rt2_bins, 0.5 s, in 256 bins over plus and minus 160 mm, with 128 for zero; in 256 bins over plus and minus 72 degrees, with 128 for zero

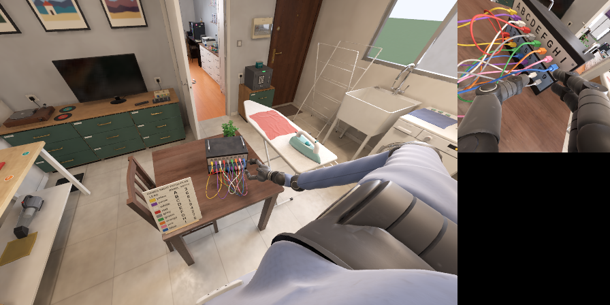R 669 -560 883, 89 20 -42, 39 -79 47, 44, tips 0 -20 177, 15 46 178, -15 47 178. Base. Camera 123 -55 1738, 61 -39 -69, -54 -84 0

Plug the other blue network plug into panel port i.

0 141 139 130 128 128 127 185 128 128 128 128 128 128 128 128 128 128 128 128
